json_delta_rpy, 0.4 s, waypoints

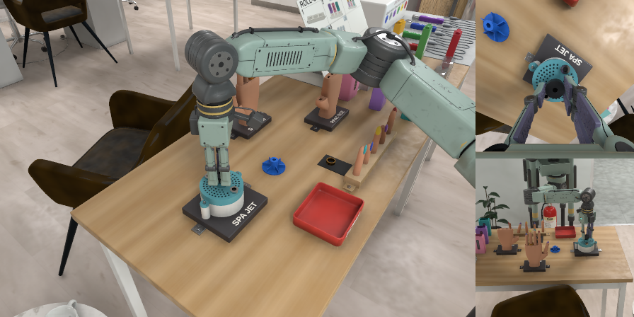R 737 56 109, 0 0 -100, -36 93 0, 31. Base. Camera 462 513 579, 35 -69 -64, -90 -44 -3

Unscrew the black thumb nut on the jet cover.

{"arm": {"position": {"x": 0.2, "y": 0.2, "z": 2.1}, "rotation": {"roll": 0.5, "pitch": -0.1, "yaw": 51.6}, "grip": 0.01}}
